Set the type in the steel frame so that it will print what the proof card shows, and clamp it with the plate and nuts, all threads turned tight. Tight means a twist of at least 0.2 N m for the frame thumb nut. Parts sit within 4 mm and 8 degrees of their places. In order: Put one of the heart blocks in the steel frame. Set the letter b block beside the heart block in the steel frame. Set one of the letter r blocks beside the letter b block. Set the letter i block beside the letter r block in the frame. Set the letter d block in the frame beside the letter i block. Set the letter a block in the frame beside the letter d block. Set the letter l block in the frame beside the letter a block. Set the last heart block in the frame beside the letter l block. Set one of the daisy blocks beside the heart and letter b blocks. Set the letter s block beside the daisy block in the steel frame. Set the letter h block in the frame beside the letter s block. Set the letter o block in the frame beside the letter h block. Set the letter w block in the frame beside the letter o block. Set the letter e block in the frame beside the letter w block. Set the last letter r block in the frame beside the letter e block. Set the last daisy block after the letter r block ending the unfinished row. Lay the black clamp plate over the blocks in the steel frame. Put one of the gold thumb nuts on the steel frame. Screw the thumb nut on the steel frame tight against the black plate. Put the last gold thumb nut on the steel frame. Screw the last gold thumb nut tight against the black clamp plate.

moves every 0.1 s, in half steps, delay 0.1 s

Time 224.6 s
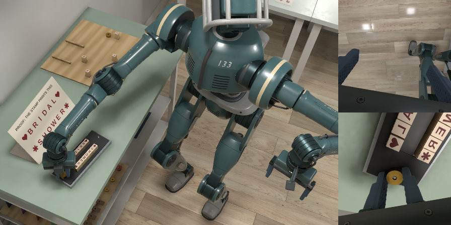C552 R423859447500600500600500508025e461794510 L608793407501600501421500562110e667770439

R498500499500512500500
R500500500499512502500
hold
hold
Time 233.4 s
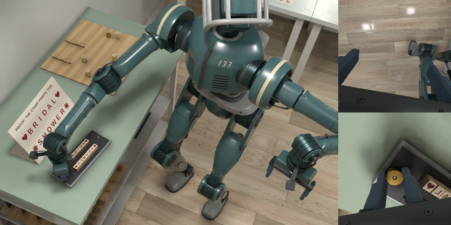C552 R422860447500600500481500598025e460793511 L608793407501600501421500562110e667770439

R500500500498616499500
R500500500500588500500
R501500498500558500500
R500500500498544499500
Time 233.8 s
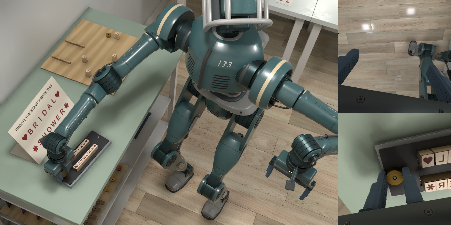C552 R423860447500600501555500584025e461793510 L608793407501600501421500562110e667770439

R498500499498542499500
R498500499500540500500
R501500498500544500500
R501500498498572499500
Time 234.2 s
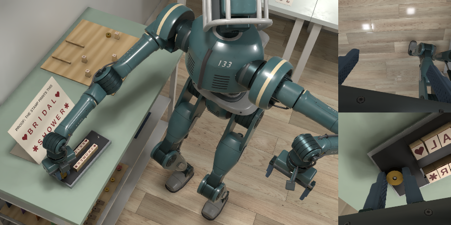C552 R422860447500600501577499563025e461793510 L608793407500600501421500562110e667770439

R498500499497594501500
R498500499499568502500
R497500501500526500500
hold
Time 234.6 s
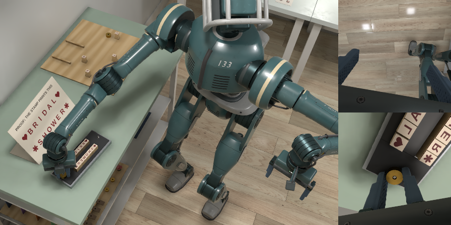C552 R423860447500600500599500517025e461794510 L608793407500600501421500562110e667770439

hold
R498500499500502500510
R498500499500502500509
hold
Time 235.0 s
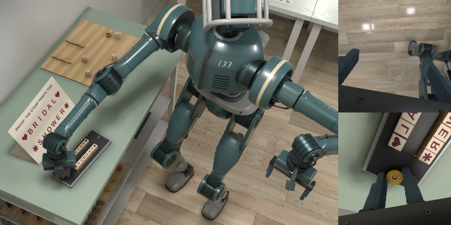C552 R422860447500600500599500514030e461793510 L608793407500600501421500562110e667770439

hold
R502500501500492500500
R500500500500450500500e504506502
R500502500502406501500
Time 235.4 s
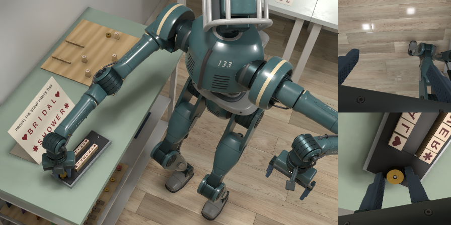C552 R423859446500600500599500516034e461793510 L608793407501600501421500562110e667770439

R500502500502386501500
R500498500501382503500
R500498500500382500500
R500502500502382501500
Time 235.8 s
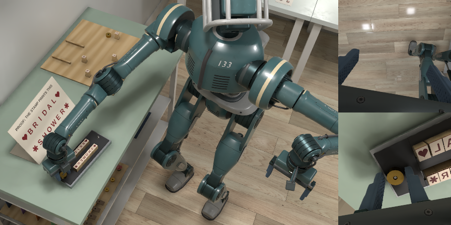C552 R422859446500600500560500580034e461794510 L608793407500600501421500562110e667770439

R501500498500382500500
R500502500502382501500
R499500502502382501500
R500500500500382500500
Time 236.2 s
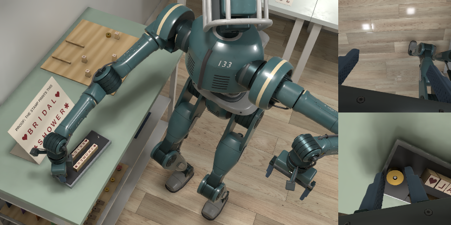C552 R422860446500600500478500597034e461793510 L608793407501600501421500562110e667770439

R500500500500380500500
R500500500502382501500
R500498500502382501500
R500500500500382500500
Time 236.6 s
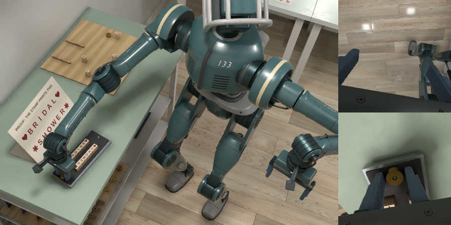C552 R422860447500600500411500545034e460792511 L608793407501600501421500562110e667770439

R500500500500382500500
R500500500502390501478
R500500500502430501500
R500500500500474500500
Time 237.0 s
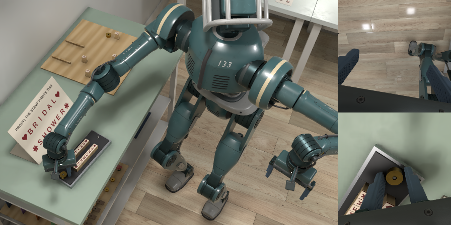C552 R422860447500600500407499462028e459791511 L608793407501600501421500562110e667770439

hold
R500500500500506500500
R500500500500548500500e506508496
R500500500500592500500
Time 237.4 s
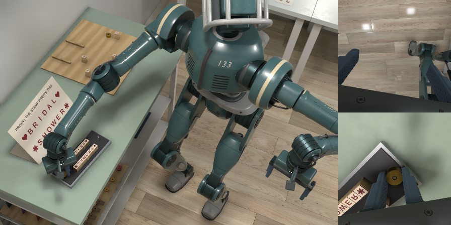C552 R422860447500600500411500454024e459791511 L608793407501600501421500562110e667770439

R501502498498614499500
R500502500497620501500
R500500500500620500500
R500500500500620500500
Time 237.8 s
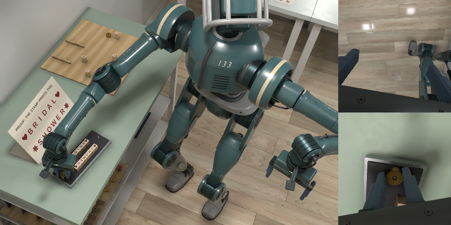C552 R423860447500600500404500527025e460793511 L608793407500600501421500562110e667770439

R499500497499620502500
R498500499497616501500
R500500500498588499500
R500500500500556500500
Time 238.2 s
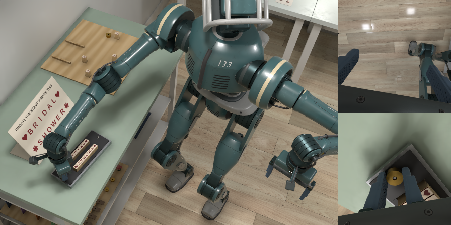C552 R422860447500600500459500591024e460793511 L608793407501600501421500562110e667770439

R500500500500542500500
R500500500500540500500
R500500500498540499500
R500500500498546499500
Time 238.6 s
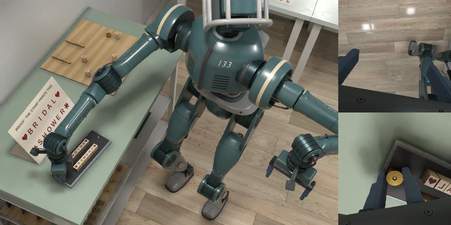C552 R422860447499600500493500600025e460793511 L608793407501600501421500562110e667770439

R500500500498574499500
R501500498500602500500
R501500498500614500500
R501500498498618499500
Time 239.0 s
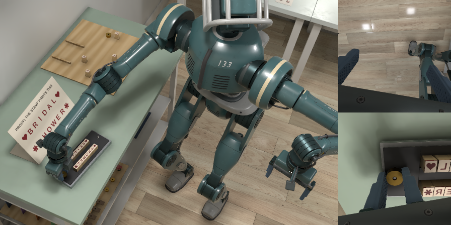C552 R422860447500600501544500590024e461793510 L608793407501600501421500562110e667770439

R498500499496622498500
R498500499497612501508e505510498
R498500499497572501500
R498500499500526500500
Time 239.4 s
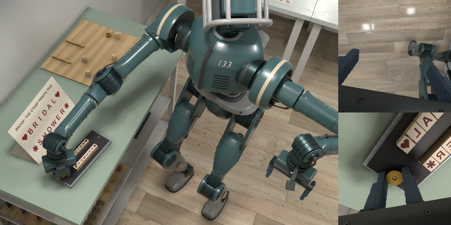C552 R423860447500600501597500526026e462794510 L608793407501600501421500562110e667770439

hold
R501500498500492500500
R500500500500452500500
R500500500500408500500
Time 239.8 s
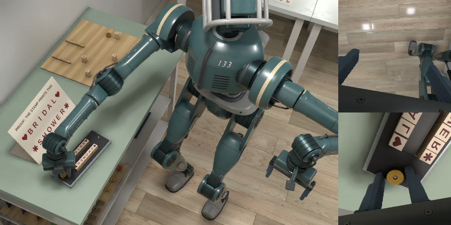C552 R423860446500600501599500516034e462794509 L608793407501600501421500562110e667770439

R500500500500386500500
R500500500502380501500
R500500500501380503500
R500500500500382500500
